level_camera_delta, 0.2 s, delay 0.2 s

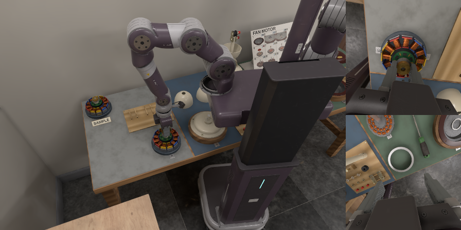R 661 720 954, 0 100 0, 100 0 8, 94. L -61 869 709, 0 100 0, -30 0 95, 30. Base. Camera 967, -2 73 68, 100 3 0

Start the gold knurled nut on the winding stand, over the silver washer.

R500500500 L499500499500609500492 B500500500
